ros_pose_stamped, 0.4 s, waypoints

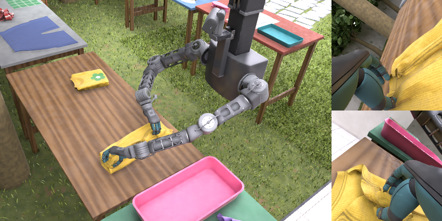R 463 -68 40, 0 15 -99, 3 99 15, 38, tips 15 20 124, 21 73 125, 4 73 125, -12 72 121. L 792 25 33, 43 -12 -89, -43 84 -33, 37, tips 15 -20 124, 21 -73 125, 4 -73 125, -12 -72 121. Base. Camera 1225 1095 1335, -45 -63 -63, -84 54 6
right_pose: {position: {x: 0.4627, y: -0.0676, z: 0.0396}, orientation: {x: 0.016, y: 0.997, z: 0.073, w: 0.001}}
right_gripper: {position: 0.0378}
right_thumb: {thumb_x: 0.0152, thumb_y: 0.0202, thumb_z: 0.1239}
right_index: {index_x: 0.0212, index_y: 0.0732, index_z: 0.1251}
right_middle: {middle_x: 0.0043, middle_y: 0.0730, middle_z: 0.1247}
right_ring: {ring_x: -0.0123, ring_y: 0.0720, ring_z: 0.1214}
left_pose: {position: {x: 0.7918, y: 0.0247, z: 0.0326}, orientation: {x: -0.255, y: 0.939, z: -0.120, w: 0.199}}
left_gripper: {position: 0.0374}
left_thumb: {thumb_x: 0.0151, thumb_y: -0.0205, thumb_z: 0.1243}
left_index: {index_x: 0.0208, index_y: -0.0732, index_z: 0.1250}
left_middle: {middle_x: 0.0038, middle_y: -0.0726, middle_z: 0.1249}
left_ring: {ring_x: -0.0122, ring_y: -0.0720, ring_z: 0.1215}
base: {forward: 0.0000, left: 0.0000, turn_left: 0.000}

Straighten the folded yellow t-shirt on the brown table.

right_pose: {position: {x: 0.4601, y: -0.0755, z: 0.0825}, orientation: {x: 0.101, y: 0.993, z: 0.065, w: 0.006}}
right_gripper: {position: 0.0360}
right_thumb: {thumb_x: 0.0152, thumb_y: 0.0215, thumb_z: 0.1243}
right_index: {index_x: 0.0212, index_y: 0.0729, index_z: 0.1251}
right_middle: {middle_x: 0.0043, middle_y: 0.0729, middle_z: 0.1246}
right_ring: {ring_x: -0.0122, ring_y: 0.0727, ring_z: 0.1213}
left_pose: {position: {x: 0.7798, y: 0.0269, z: 0.0754}, orientation: {x: -0.303, y: 0.931, z: -0.112, w: 0.170}}
left_gripper: {position: 0.0363}
left_thumb: {thumb_x: 0.0152, thumb_y: -0.0208, thumb_z: 0.1244}
left_index: {index_x: 0.0207, index_y: -0.0729, index_z: 0.1251}
left_middle: {middle_x: 0.0036, middle_y: -0.0732, middle_z: 0.1251}
left_ring: {ring_x: -0.0122, ring_y: -0.0725, ring_z: 0.1214}
base: {forward: -0.0001, left: 0.0000, turn_left: 0.000}
